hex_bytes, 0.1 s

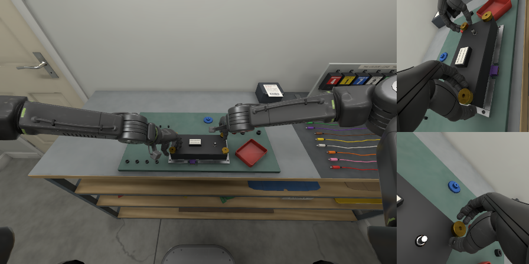R 102 470 399, 0 100 0, -4 0 100, 32, tips 13 17 104, 20 62 105, 5 62 105, -9 34 55, -18 33 50. L -98 472 322, -3 100 -2, -70 -3 -71, 32, tips 13 -17 105, 20 -62 105, 5 -62 105, -9 -34 55, -18 -33 50. Base. Head 0 49. Camera 560, 0 75 66, 100 0 0

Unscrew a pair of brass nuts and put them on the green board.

8008008007FF8029979908008008008008008008008008008008008008008008007F87FE7FE7FE7F4996996800800800800800800800800800800800800800800800800800800800800
